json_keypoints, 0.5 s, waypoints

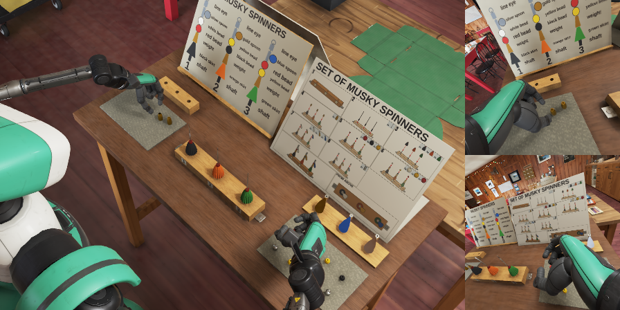R 490 -264 155, 12 81 -58, 99 -15 1, 11, tips 18 28 106, 18 65 107, 6 43 74, -10 40 66, -22 39 60. L 546 312 55, 4 -30 -95, -99 -17 1, 14, tips 15 -27 125, 15 -67 125, 6 -43 74, -10 -40 66, -21 -39 60. Base. Camera -10 -590 1181, 42 43 -80, 72 -69 1
{"right": {"points": [475.1, -361.2, 223.7, 474.5, -262.0, 154.4, 505.2, -266.5, 154.6], "thumb": [17.5, 28.1, 106.1], "index": [17.5, 65.1, 107.5], "middle": [6.1, 43.4, 74.4], "ring": [-10.0, 40.2, 66.0], "little": [-21.5, 39.1, 59.6]}, "left": {"points": [540.7, 347.8, 169.8, 529.2, 309.1, 55.5, 562.6, 314.8, 55.2], "thumb": [15.2, -26.5, 124.6], "index": [15.0, -67.4, 125.2], "middle": [6.5, -43.4, 73.9], "ring": [-10.1, -39.9, 65.9], "little": [-21.4, -38.9, 59.9]}, "base": [0.0, 0.0, 0.000]}

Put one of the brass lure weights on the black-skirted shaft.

{"right": {"points": [475.1, -361.1, 223.7, 474.6, -261.9, 154.4, 505.2, -266.4, 154.6], "thumb": [17.5, 28.0, 106.1], "index": [17.5, 64.3, 107.5], "middle": [6.0, 43.5, 74.6], "ring": [-10.1, 40.5, 66.6], "little": [-20.9, 39.1, 60.3]}, "left": {"points": [542.2, 335.0, 134.4, 530.7, 296.4, 20.1, 564.1, 302.1, 19.8], "thumb": [15.4, -26.5, 124.8], "index": [14.8, -67.6, 125.2], "middle": [6.3, -43.5, 73.8], "ring": [-10.4, -40.0, 65.9], "little": [-21.2, -38.9, 60.1]}, "base": [0.0, 0.1, 0.000]}
